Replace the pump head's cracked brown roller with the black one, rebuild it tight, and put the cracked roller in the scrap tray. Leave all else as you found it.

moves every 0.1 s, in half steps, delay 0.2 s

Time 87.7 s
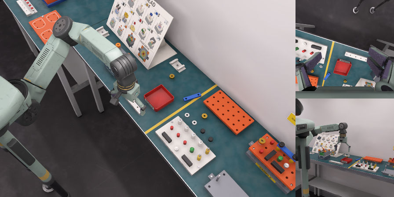C556 R475743404500600500419500559120e414701469

hold
R498498511
R494496527500502500500
R490494552500506500500
R486490575500508500500
R482486590500510500500
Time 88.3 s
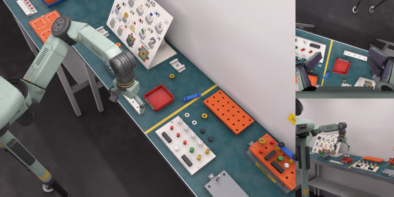C556 R474742408500600500420500560120e413702470

R479486595500510500500
R479486599500510500500
R480486601502510502500e443508525
R481486598502510502500e436486516
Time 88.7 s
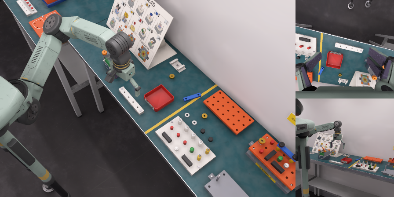C556 R470739428501600499425501566120e402706478

R480484601502510500500e437486514
R479484599500508500500e450502514
R480486601500508500500e451492508
R482488600502510502500e452482502
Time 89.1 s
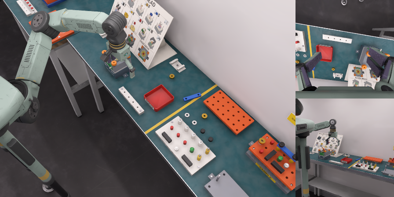C556 R465736450500600500430501571120e388706483

R480484601502510500500e462492502
R481486596502510500500
R480486601502510500500
R482494588502508500500
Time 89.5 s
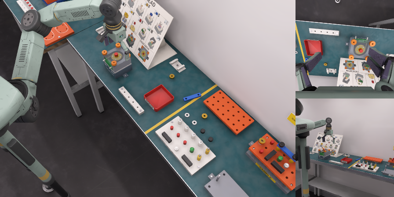C556 R461733473500600499436501576120e378704484

R485504571502506500500
R493514546502504502500
R499522518e494500501
R500520502e489490498
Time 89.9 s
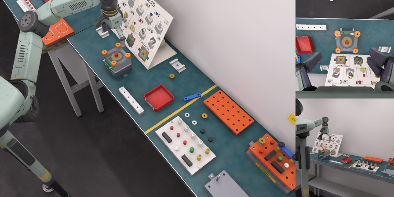C556 R457732490500600500440501580120e374707486

R500510498e489486496
R500504500e493488495
hold
hold
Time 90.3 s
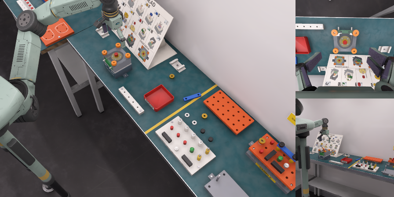C556 R457735492500600500441500580120e372706486

R500498498500502500460
R498502486500506500460
R494506475498512500460
R490508463498520500460
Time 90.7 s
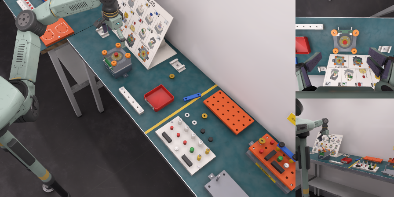C556 R457736491500600500441500581118e372705485

R489510457500526500460
R488512453500526500460
R489510459500522500460
R493508469500518500460
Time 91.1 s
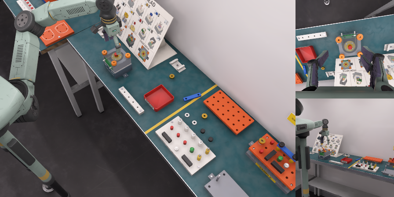C556 R455738483500600500455500589086e370707486

R495504479498512500466
R498502488498506500500
hold
hold
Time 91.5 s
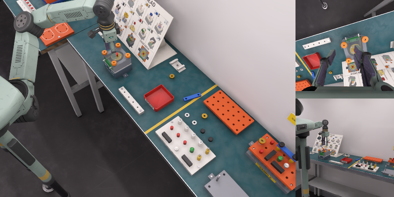C556 R453739476500600500466500594050e369708487

R500500500
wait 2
R500506500
R500514500
R500522500500502500500
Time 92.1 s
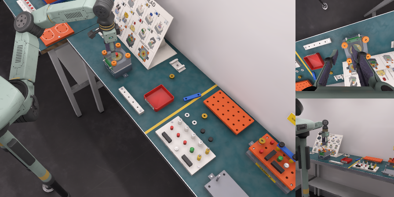C556 R453739476500600500466500594039e369708487

R500526500
R500532500
R500534500
R498536500
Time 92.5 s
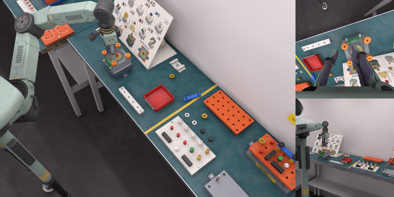C556 R453744476500600500467500595039e368711487

R500532500
R500528500
R500524500500502500500
R500520500
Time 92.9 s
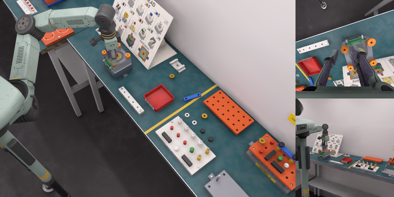C556 R453751476500600500467500594039e367714489

R500514500
R500512500
R500510500
R500506500
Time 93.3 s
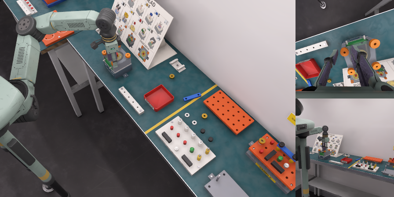C556 R453756476500600500468500595039e367717489

hold
hold
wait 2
R500500500500500500476
hold
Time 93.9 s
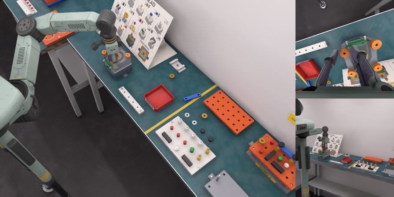C556 R453757476500600500468500595039e366718489

hold
hold
hold
hold
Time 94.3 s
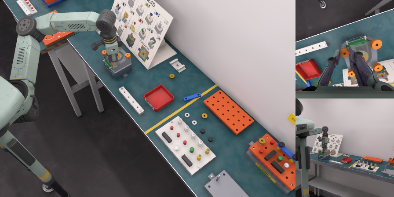C556 R453757476500600500468500595025e366718489

hold
hold
R500500500500474500500
R500500500500432500500
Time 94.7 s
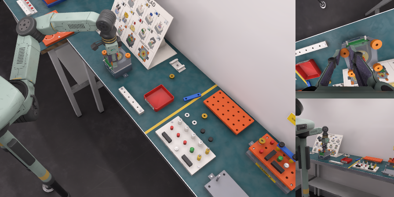C556 R453757476500600500468500595024e366718489

R500500500500404500500e490464489
R500500500500394500500
R500500500500392500500
R500500500500392500500
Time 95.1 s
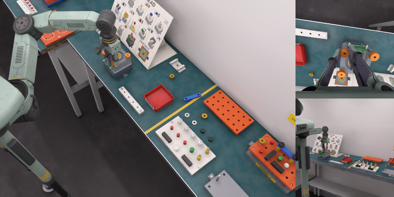C556 R453757476500600500424500565024e365713488

R500500500500394500500
R500500500500392500500e499490496
R500500500500394500500e500498500
R500500500500392500500e503506504
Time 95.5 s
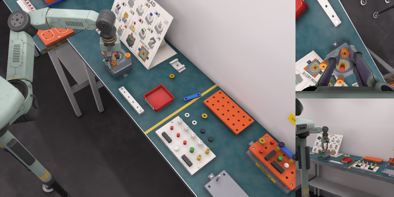C556 R453757476500600500401500489024e364705485

R502500500500394500500
R502500500500394500500e500500500
R502500500500394500500e500502500
R502500500500394500500e500506502
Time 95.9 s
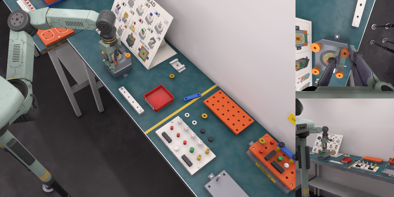C556 R453757476500600500441500419024e364705485

R502500500500394498500e498500500
R502500500500394498500e498506502
R502500500500392500500e500502500
R502500500500394500500e500496498
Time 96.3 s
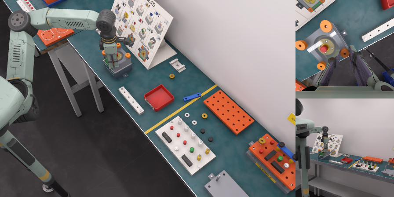C556 R453757476500600500518500402024e364706486

R502500500500392500500e500498500
R500500502500392500500e500500500
R500500502500394500500e500502500
R500500502500392500500e499492496
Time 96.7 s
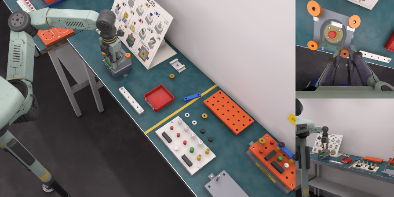C556 R453757476500600500584500445024e364706486

R500500502500392500500e500500500
R500500500500392500500e500498500
R500500500500394500500e502504502
R500500500500392502500e502494498
